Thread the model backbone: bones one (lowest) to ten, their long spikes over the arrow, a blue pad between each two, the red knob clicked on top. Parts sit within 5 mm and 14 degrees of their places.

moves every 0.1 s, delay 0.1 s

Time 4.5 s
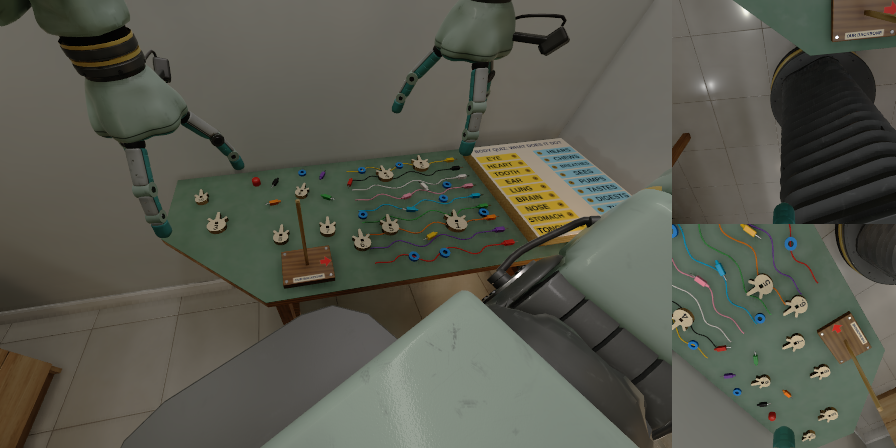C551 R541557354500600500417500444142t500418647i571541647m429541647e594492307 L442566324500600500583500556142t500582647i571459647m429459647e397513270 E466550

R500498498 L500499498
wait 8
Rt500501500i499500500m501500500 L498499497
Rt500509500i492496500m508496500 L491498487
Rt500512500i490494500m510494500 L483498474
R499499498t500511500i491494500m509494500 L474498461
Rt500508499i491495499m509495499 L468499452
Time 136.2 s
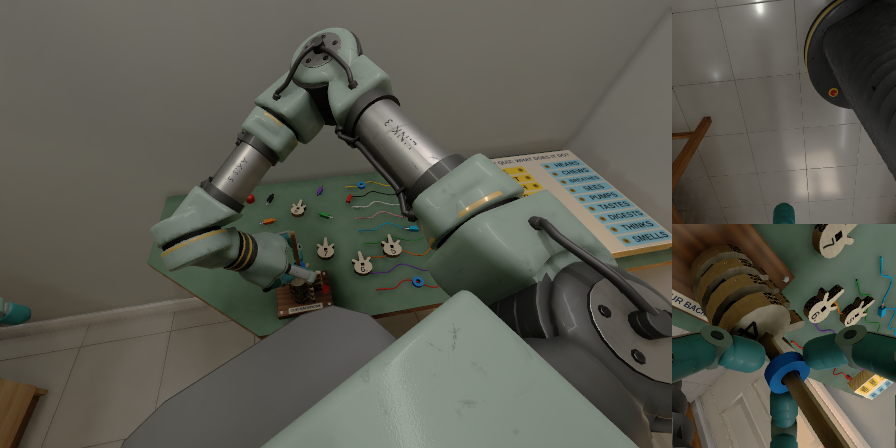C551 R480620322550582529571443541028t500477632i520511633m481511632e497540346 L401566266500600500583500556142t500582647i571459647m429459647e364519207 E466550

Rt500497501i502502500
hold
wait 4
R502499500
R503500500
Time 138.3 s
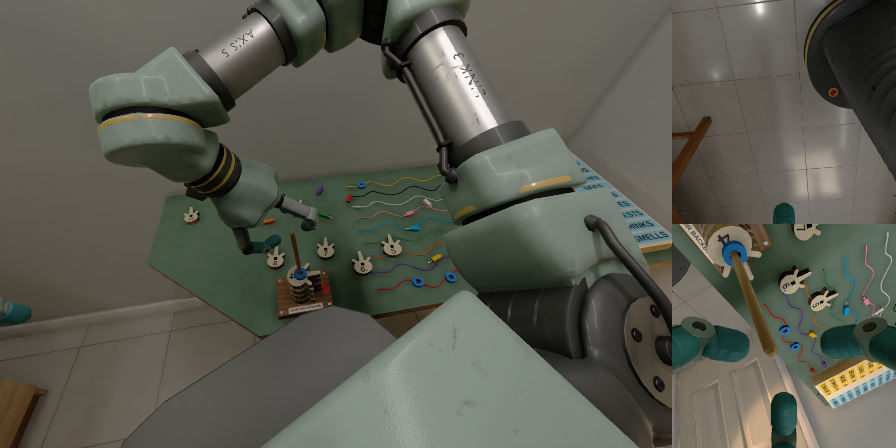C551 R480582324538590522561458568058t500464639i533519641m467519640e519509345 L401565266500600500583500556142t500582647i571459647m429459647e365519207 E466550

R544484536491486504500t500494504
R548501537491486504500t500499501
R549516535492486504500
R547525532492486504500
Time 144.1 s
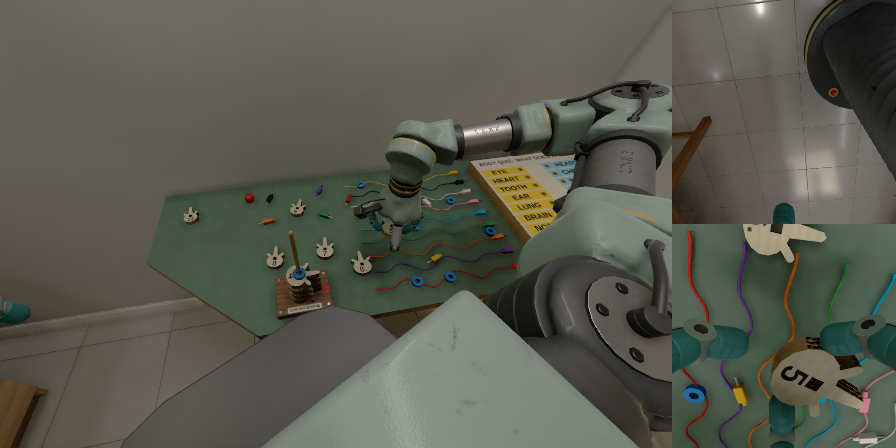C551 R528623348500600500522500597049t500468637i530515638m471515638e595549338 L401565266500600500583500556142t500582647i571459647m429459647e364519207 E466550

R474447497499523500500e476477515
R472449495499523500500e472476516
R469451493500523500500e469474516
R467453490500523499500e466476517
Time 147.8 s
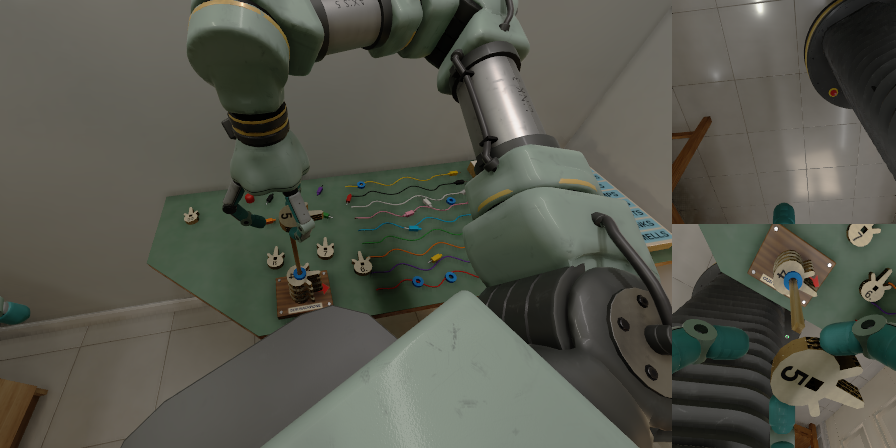C551 R475581319501600500598499521049t500468637i530515638m471515638e535525354 L401565266500600500583500556142t500582647i571459647m429459647e364518207 E466550

R493510502
R500512500
R502513499
R502511499
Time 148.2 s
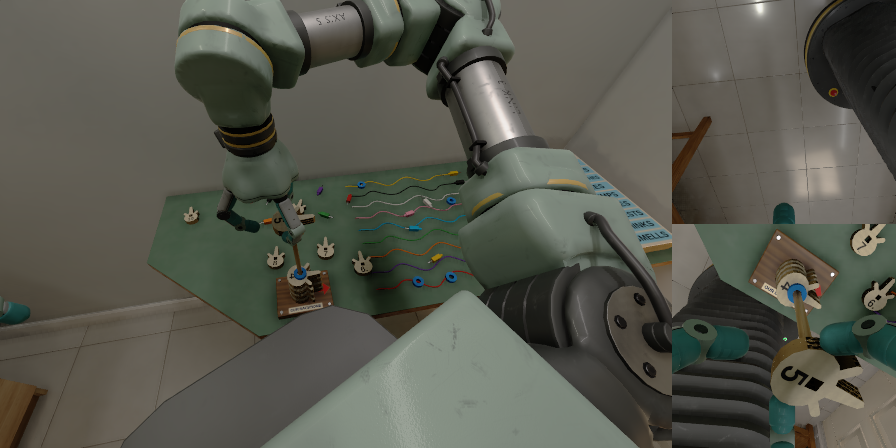C551 R473585320502600500598498521049t500468637i530515638m471515638e533528354 L401565266500600500583500556142t500582647i571459647m429459647e364518207 E466550

R501508499
R501506499
R501506499
R501505499
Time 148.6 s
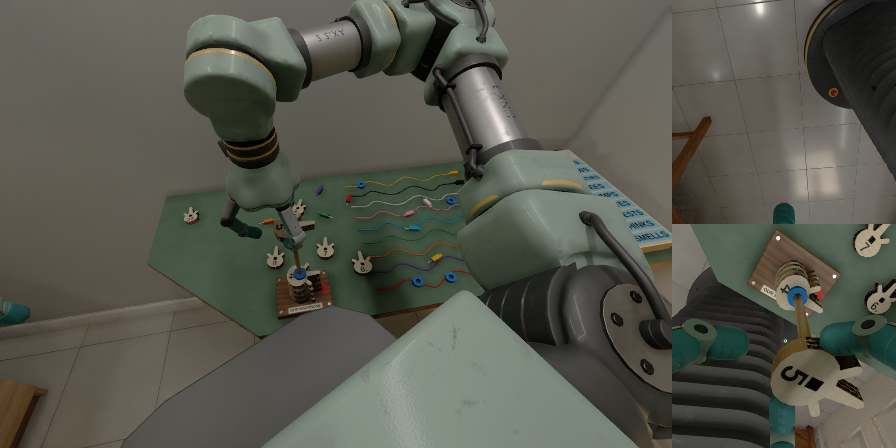C551 R473588320502600500598498521049t500468637i530515638m471515638e533530355 L401565266500600500583500556142t500582647i571459647m429459647e364518207 E466550

R501505499
R501505500
R501507500500500499500
R501510499501500497500
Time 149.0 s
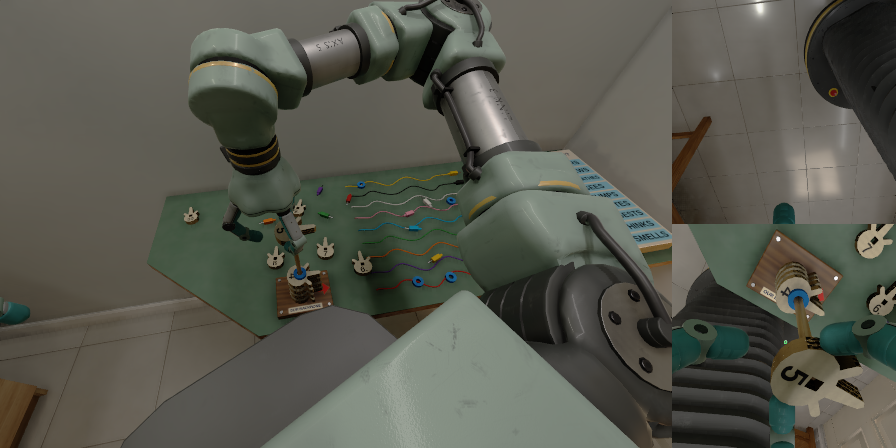C551 R473591320502600500598498521049t500468637i530515638m471515638e532532355 L401565266500600500583500556142t500582647i571459647m429459647e364518207 E466550

R501514499502500494500
R501516499503500490500
R500517499503500486500
R500518499503500485500
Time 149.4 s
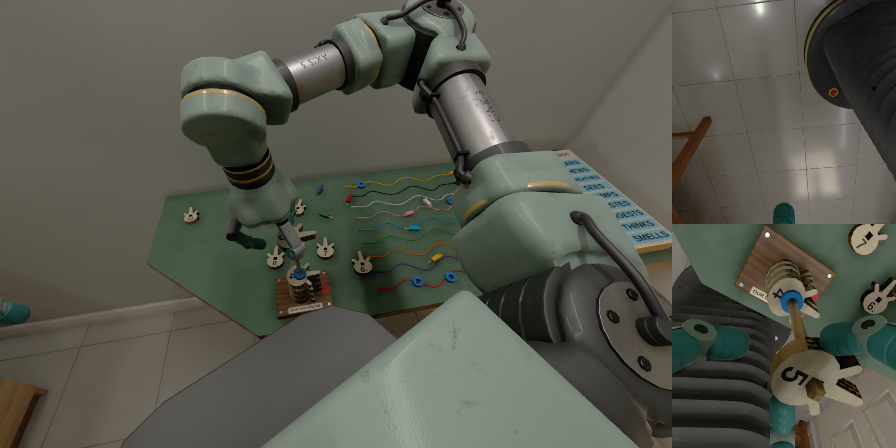C551 R473596320513599503597486521049t500468637i530515638m471515638e525532355 L401565266500600500583500556142t500582647i571459647m429459647e364518207 E466550

R500518499503500484500
R501519499504500484500
R501520499504500485500
R501526499503500490500
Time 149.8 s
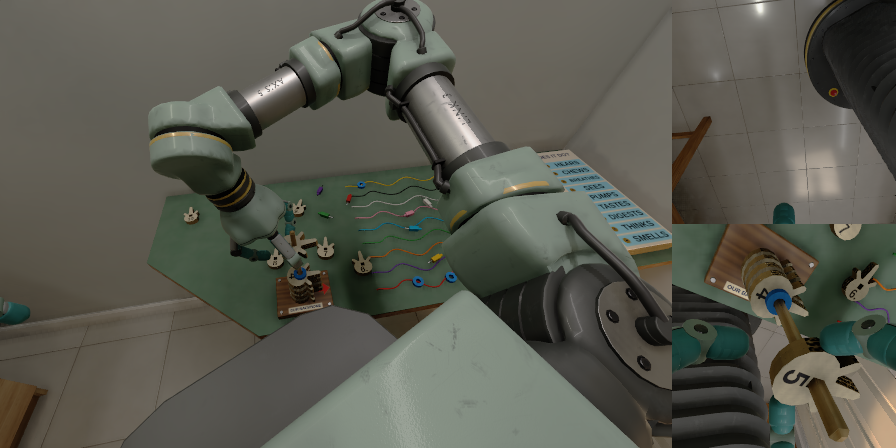C551 R474604320533594507592466520049t500468637i530515638m471515638e513533352 L401565266500600500583500556142t500582647i571459647m429459647e364518207 E466550

R501533500
R501538500
R502538500
R502531499
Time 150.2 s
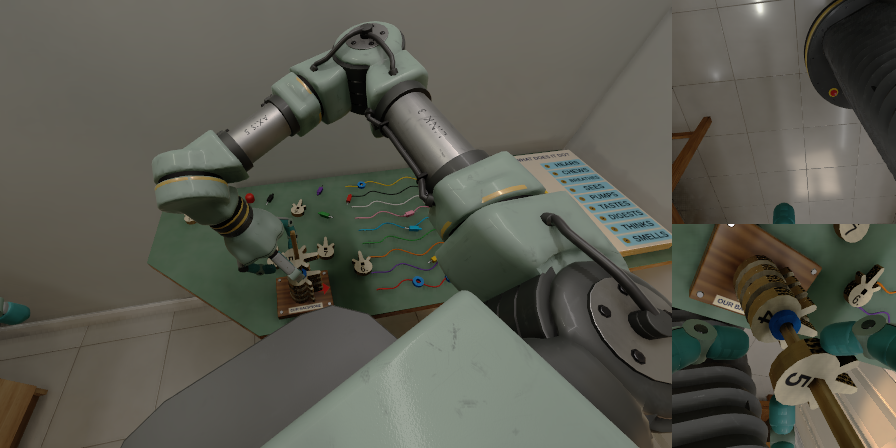C551 R474616320537592508590462519049t500468637i530516638m471516638e509541352 L401565266500600500583500556142t500582647i571459647m429459647e364518207 E466550

R501522499t500501499
R501511499t500499501i499501501m501501501
Rt500496504i502503503m497503503
Rt500492506i505504504m495504504
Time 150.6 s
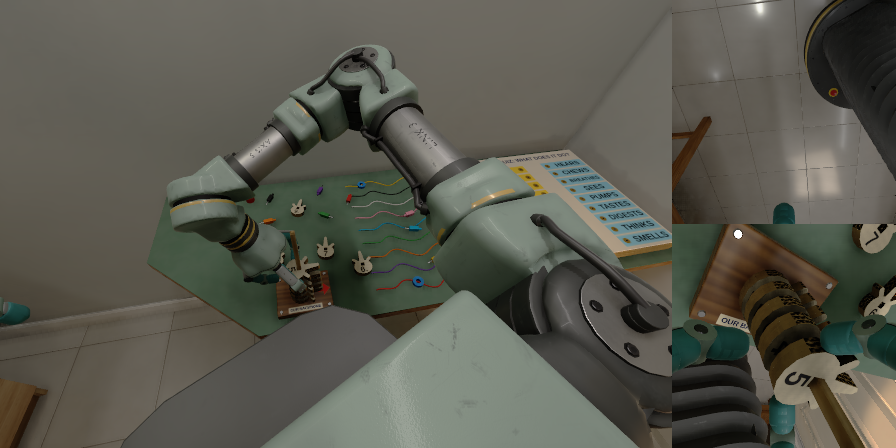C551 R474622320537593508591462519052t500467638i530517640m470517639e508546352 L401565265500600500583500556142t500582647i571459647m429459647e365518207 E466550

Ri505504503m495504503
Rt500496502
Ri501501500m499501501
hold
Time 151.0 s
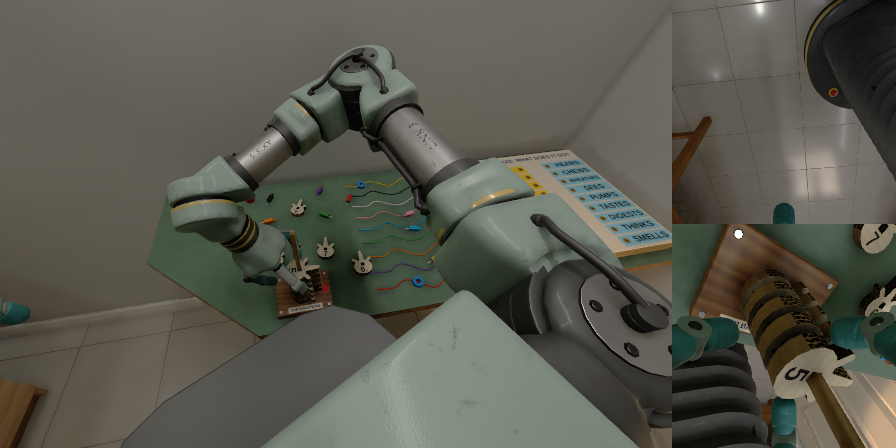C551 R474622320537593508591462520064t500460642i535520642m465520642e508546352 L401565266500600500583500556142t500582647i571459647m429459647e364518207 E466550

hold
hold
hold
R489491501
R477483505
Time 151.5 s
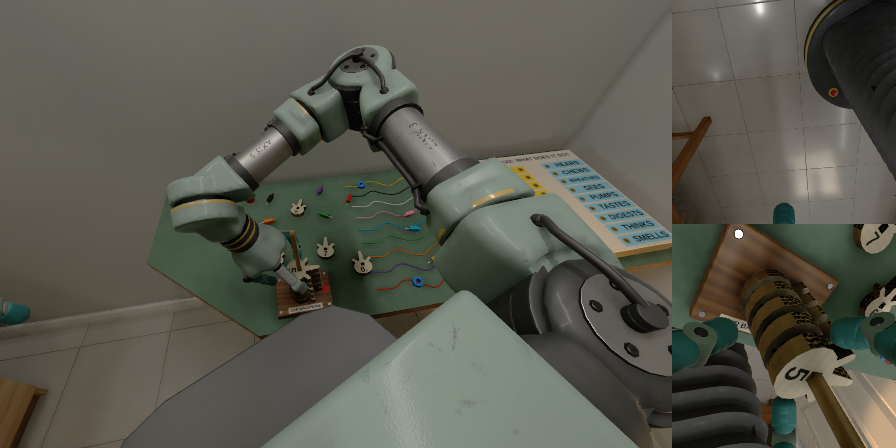C551 R473622320537593508591462520064t500460642i535520642m465520642e507545352 L401565266500600500583500556142t500582647i571459647m429459647e364518207 E466550

R471477521
R476479539
R490486555498498501500
R504493563497494502500t500502498i496498495m503498495
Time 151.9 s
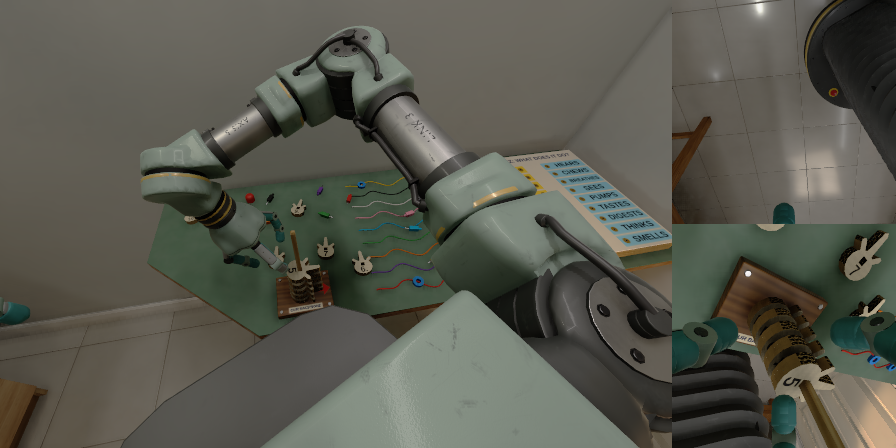C551 R464615332537593507590462520064t500460642i535520642m465520642e506538350 L401565266500600500583500556142t500582647i571459647m429459647e365518207 E466550

R516500565495488504500t500508493i490494490m510494490
R522504564494483505500t500512491i490494492m510494491
R526507562493480506500i497498495m503498495
R528508561493479507500i498499498m502499498
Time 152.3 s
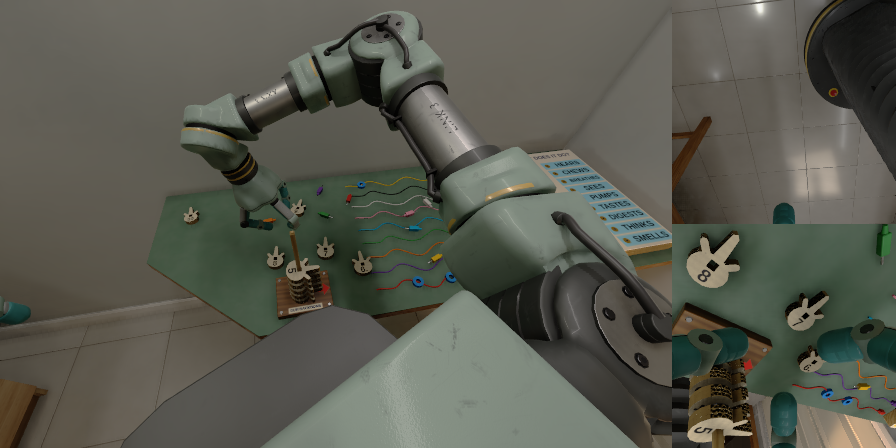C551 R470616355531595506587469539042t500471634i525514633m475514633e519537354 L401565265500600500583500556142t500582647i571459647m429459647e364518207 E466550

R531509560493479507500t500500502i497498499m503499499
R533511558493479506500t500494506i494496498m507496498
R535512557494479506500t500494503i499499500m502499500
R536513556495479507500t500503496i500501500
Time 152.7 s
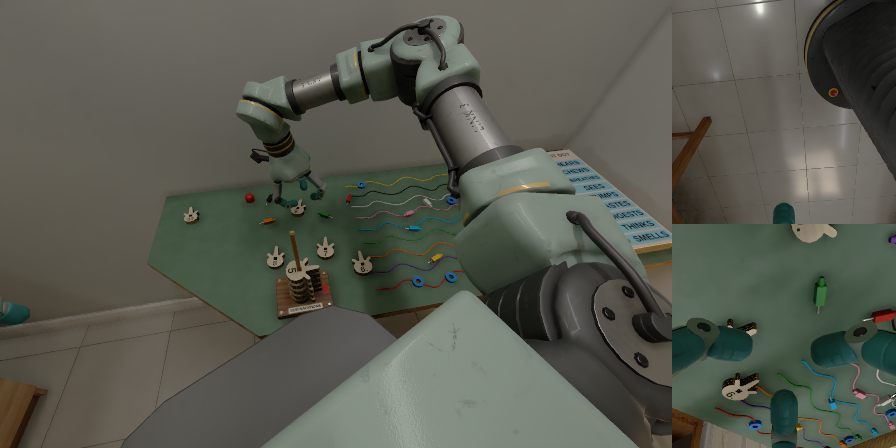C551 R481621376522598504575481563038t500468638i522512632m479512632e533540357 L401565265500600500583500556142t500582647i571459647m429459647e364518207 E466550

R537514554495479507500m498501501
R539515552496478507500
R541517550496478507500
R544517548497478507500
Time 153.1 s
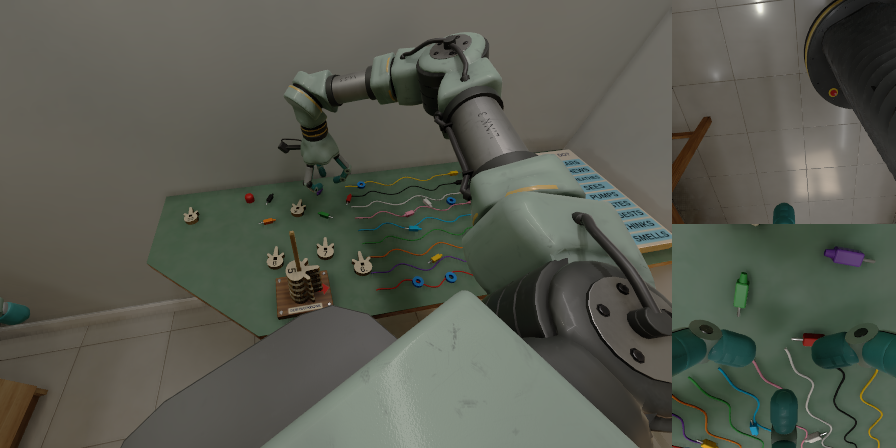C551 R494627396512599502557491582037t500473632i523514632m477513633e543545357 L401565265500600500583500556142t500582647i571459647m429459647e364518207 E466550

R546519545497478507500
R548519540498479507500
R546519531499481507500
R540516521499484505500
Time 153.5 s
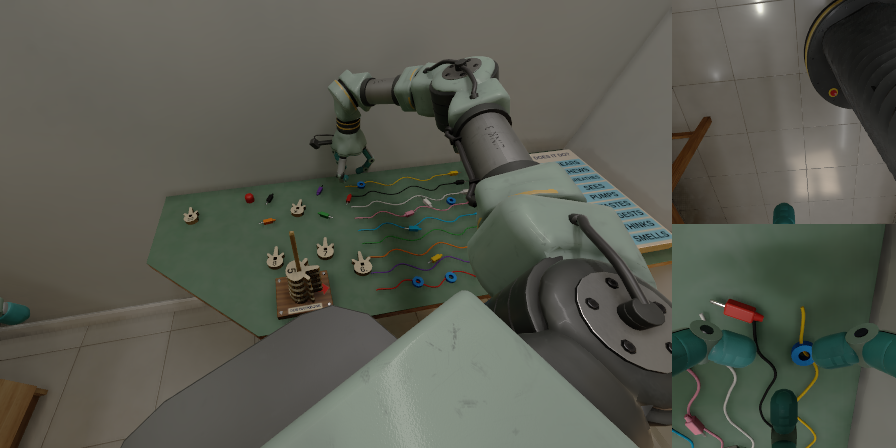C551 R511634411503600500535499594037t500473632i523514632m477513633e549553357 L401565265500600500583500556142t500582647i571459647m429459647e364518207 E466550

R525510510500490503500
R511503503
hold
hold
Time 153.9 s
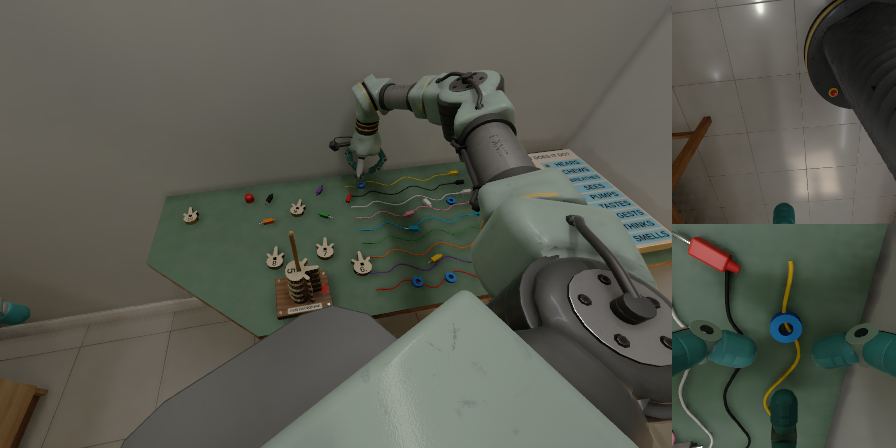C551 R517637414500600500527500596037t500473632i523514632m477513633e552555357 L401565265500600500583500556142t500582647i571459647m429459647e364518207 E466550

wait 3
R500498498
hold
hold
R500498498
hold
hold
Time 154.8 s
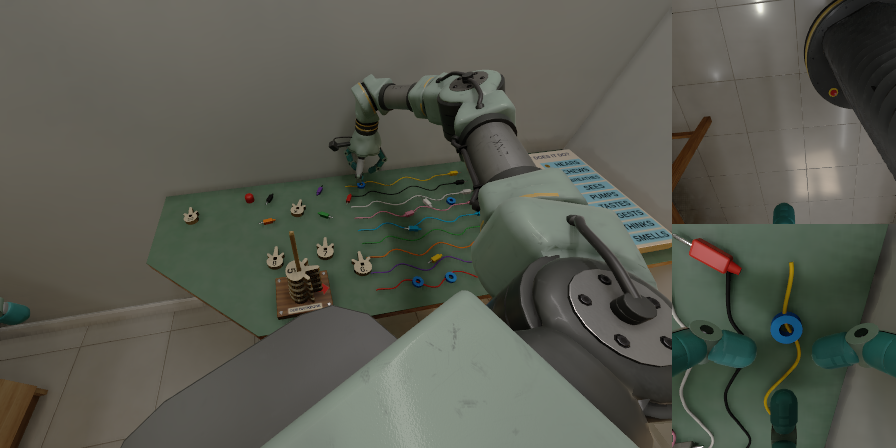C551 R517637414501600500527500596037t500473632i523514632m477513633e552555357 L401565265500600500583500556142t500582647i571459647m429459647e364518207 E466550

R500514499500499501500
R500529500
R500534499
R500526500
R500516499
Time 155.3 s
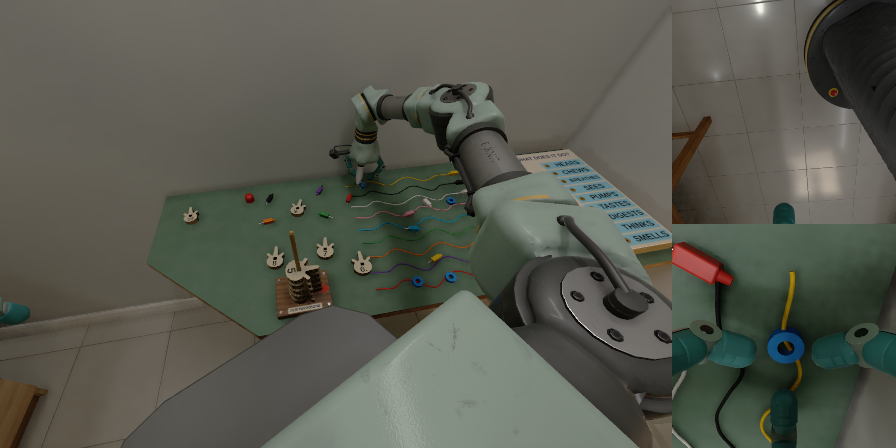C551 R517646414500600499526501597037t500473632i523514632m477513633e549562356 L401565265500600500583500556142t500582647i571459647m429459647e364518207 E466550

R500509498
R500503498
hold
hold
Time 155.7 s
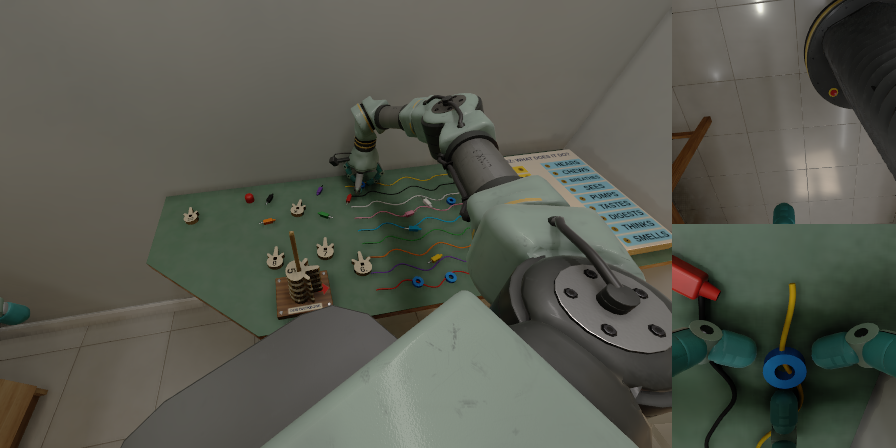C551 R517650414500600500526500597037t500473632i523514632m477513633e548564356 L401565265500600500583500556142t500582647i571459647m429459647e364518207 E466550

Rt500504500i497498500m504498500
Rt500505500
Ri497497500m504498500
Rt500503500i497497500m504498500
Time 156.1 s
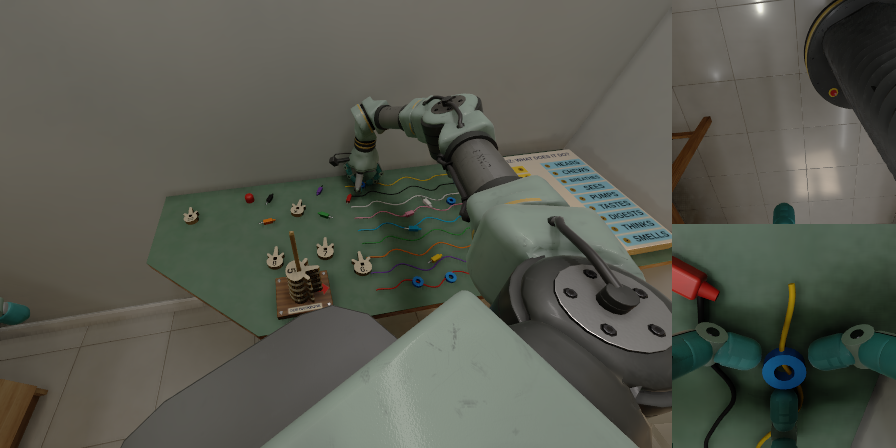C551 R517650414500600500526500597030t500478632i520512632m480511632e548564356 L401565265500600500583500556142t500582647i571459647m429459647e364518207 E466550

Rt500503500i496498500m504498500
Ri496498500m504498500
Rt500503500i496498500m504497500
Rt500504500i499499500m500499500
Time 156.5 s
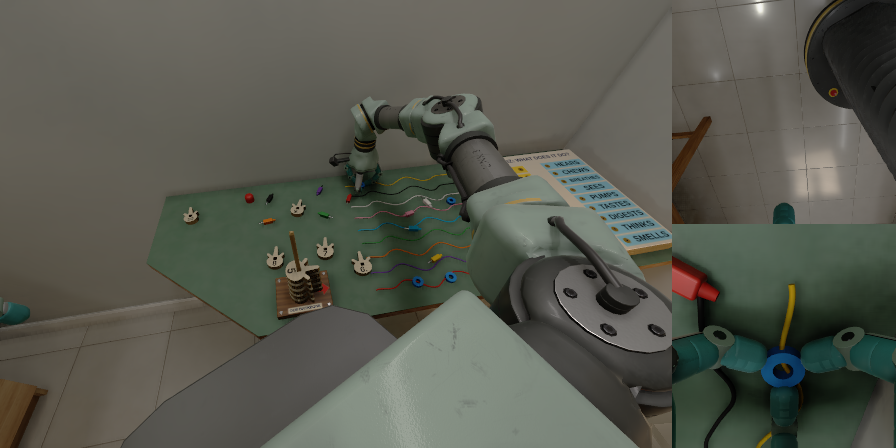C551 R517650414500600500526500597022t500480633i517510633m484509633e548564356 L401565265500600500583500556142t500582647i571459647m429459647e364518207 E466550

Rt500500499i498499499m502499499
Rt500502498i496498497m504497497
Rt500501498m505497497
Rt500503498i495497497m505497497
Rt500503499i496498498
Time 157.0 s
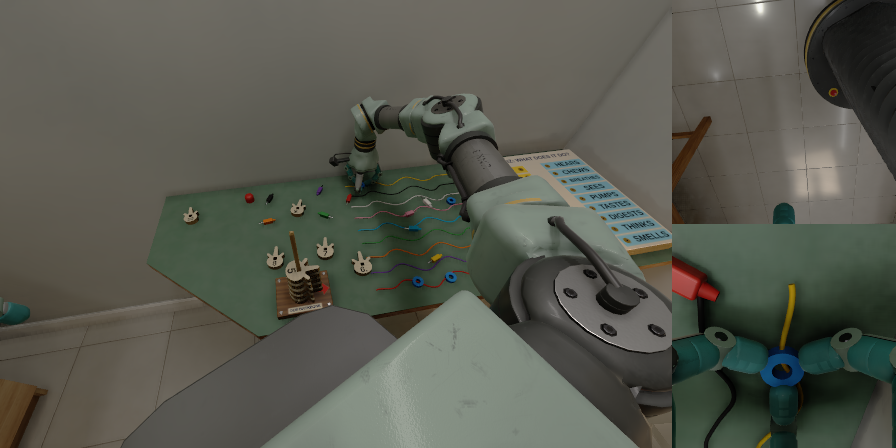C551 R517650414500600500526500597021t500481632i516509632m485509632e548564356 L401565265500600500583500556142t500582647i571459647m429459647e364518207 E466550

Rm504498498
hold
hold
R500484496
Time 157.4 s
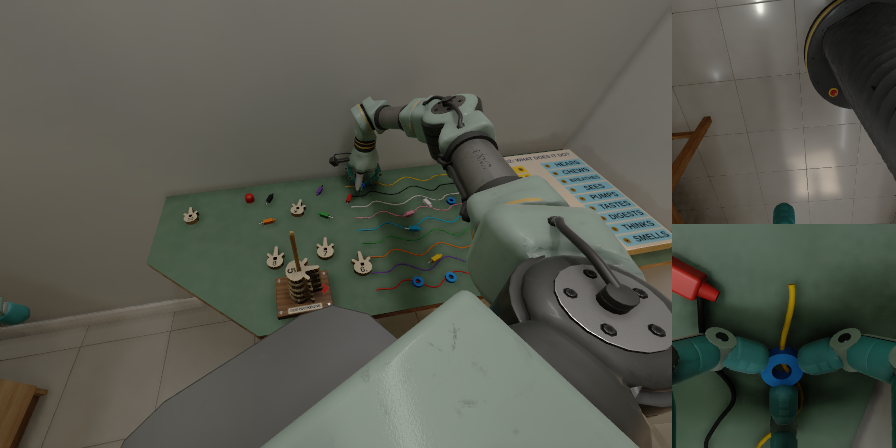C551 R517650414500600500526500597020t500481632i516509631m485508632e548564356 L401565265500600500583500556142t500582647i571459647m429459647e364518207 E466550

R498470492
R495455484
R491449475
R488448468
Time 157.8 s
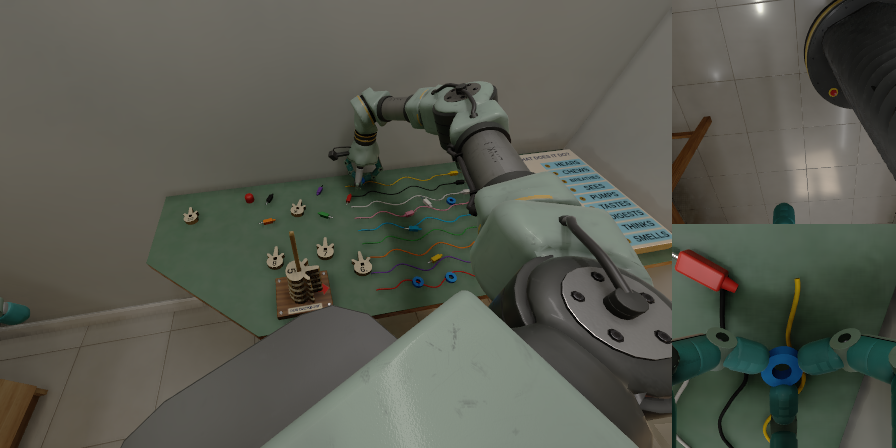C551 R516640411500600500526500597020t500481632i516509631m485508632e555554356 L401565265500600500583500556142t500582647i571459647m429459647e364518207 E466550

R485451463
R484455458
R482457456
R482460454
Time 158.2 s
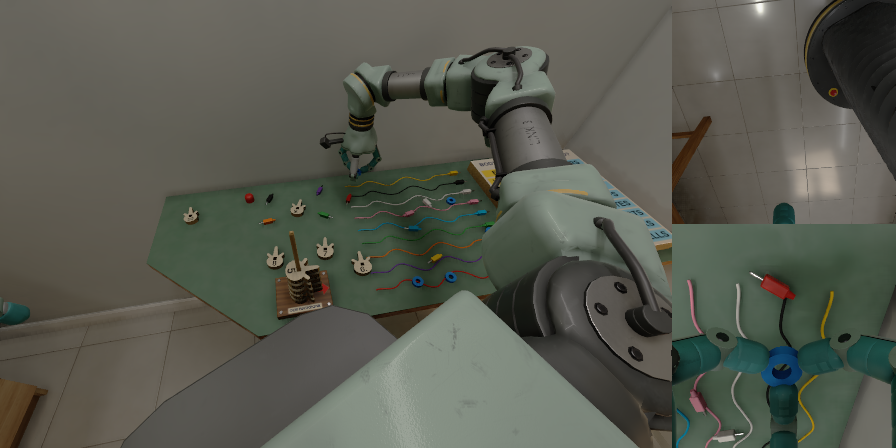C551 R510622398500600500526500597019t500481632i516509631m485508632e564543354 L401565265500600500583500556142t500582647i571459647m429459647e364518207 E466550

R481462453
R481464451
R480466450
R480467450
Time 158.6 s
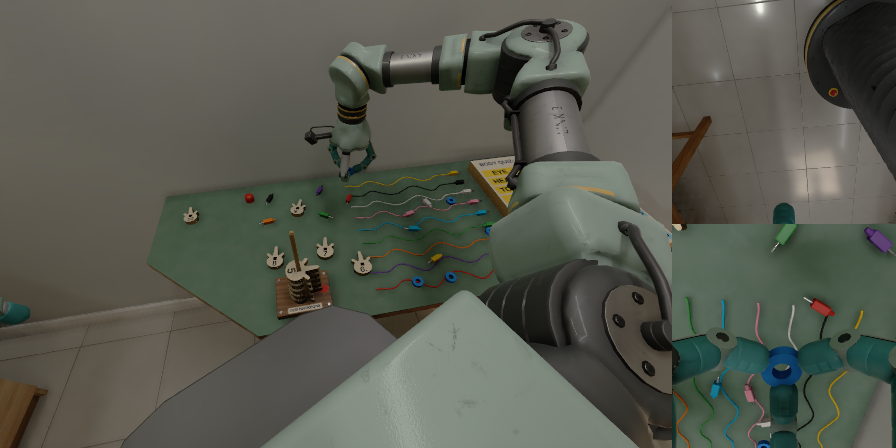C551 R503609381500600501526500597019t500481632i516509631m485508632e567536352 L401565266500600500583500556142t500582647i571459647m429459647e364518207 E466550

R480468449
R480470449
R479471448
R479472447
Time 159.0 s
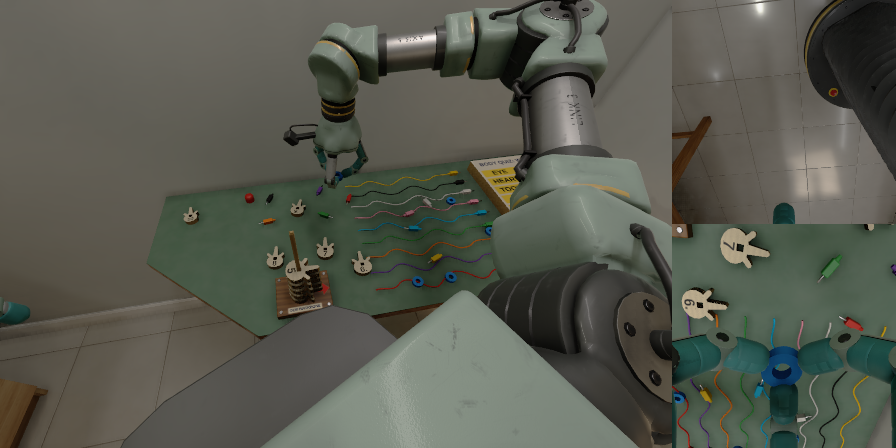C551 R496598363500600501526500597019t500481632i516509631m485508632e564530351 L401565266500600500583500556142t500582647i571459647m429459647e364518207 E466550

R479473446
R479474446
R479475446
R479476446
